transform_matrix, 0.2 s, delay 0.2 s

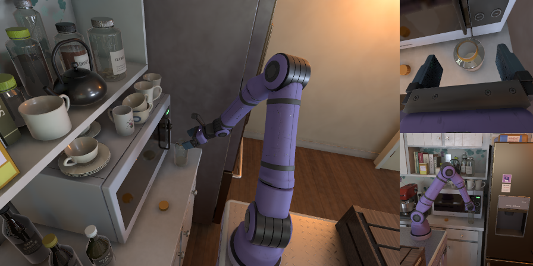R 582 -486 178, 82 0 -58, 0 -100 0, 94. Camera 424 334 866, 10 -79 -61, -98 -18 8
matrix: 0.576 -0.003 0.817 0.582 -0.001 -1.000 -0.003 -0.486 0.817 0.001 -0.576 0.178; gripper: 0.094

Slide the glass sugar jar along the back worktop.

matrix: 0.576 -0.003 0.817 0.604 -0.001 -1.000 -0.003 -0.485 0.817 0.000 -0.576 0.135
